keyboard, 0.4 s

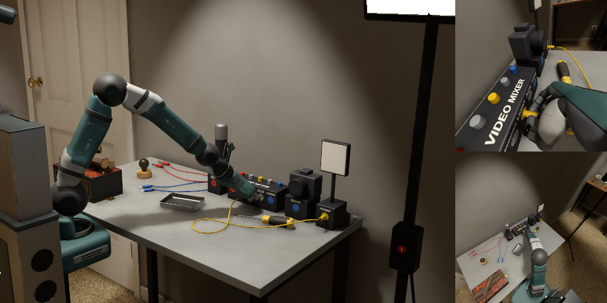R 76 635 1605, 22 69 69, 72 36 -59, 0, tips 14 37 105, 18 57 109, 6 45 63. Camera 669, 0 28 96, 100 -1 0

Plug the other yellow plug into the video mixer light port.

> s2 z12 thumb -1 -18 5 index -3 18 3 middle 0 0 4
